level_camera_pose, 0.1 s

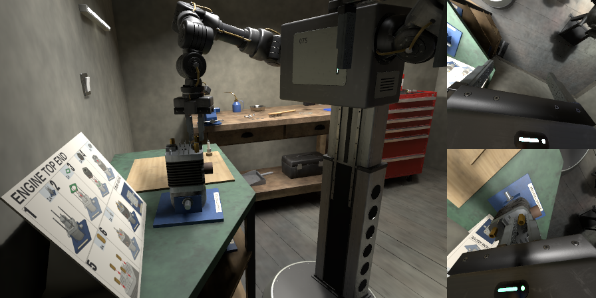R -93 201 787, 0 100 0, 98 0 -18, 21. L 210 -2 356, 0 100 0, 51 0 -86, 110. Base. Camera 425, -1 30 95, 100 4 0
R477550447500600500598500482021 L552500339500600500551500414110 B500500500

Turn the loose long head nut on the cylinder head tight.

R477550447500600500595500530021
